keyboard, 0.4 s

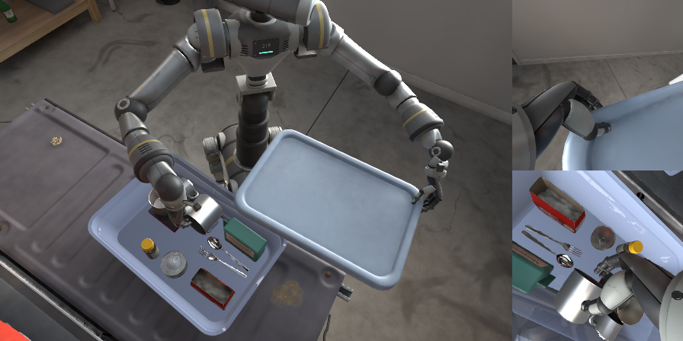R -157 955 426, 43 78 45, -51 63 -58, 52, tips 13 8 104, 20 72 105, 5 72 105, -8 33 56, -18 33 50. L 620 981 487, -65 63 -43, -74 -39 54, 25, tips 14 -19 104, 16 -58 106, 0 -55 106, -11 -49 101, -24 -52 91. Camera 1132, 4 85 53, 100 -5 0

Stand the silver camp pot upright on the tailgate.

R> a16 f13 w7 i3 q4 l1 x2 thumb 0 -4 0 ring 0 1 -1 L> x15 thumb -2 -1 -1 index 0 3 -3 ring 0 -1 1 little 1 2 0
